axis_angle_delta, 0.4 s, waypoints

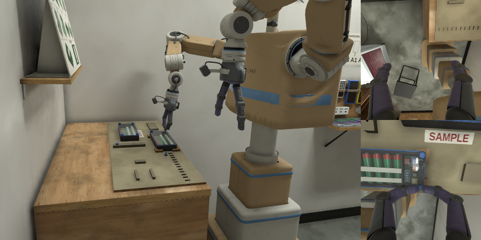R 330 -291 42, 17 0 -98, 0 -100 0, 6, tips 0 -12 130, 0 10 131. L 279 254 233, 0 0 -100, 0 -100 0, 126, tips 0 75 146, 0 -74 147. Base. Camera 608 942 413, -26 -93 -25, -96 26 4

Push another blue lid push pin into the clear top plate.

right position: 0.0 0.0 -0.6; rotation: -0.39 0.84 -0.38 0.4; gripper: 0.0; thumb: 0.0 1.2 -0.9; index: 0.0 -1.8 -1.2
left position: 0.0 0.0 0.0
base: 0.0 -0.1 0.0
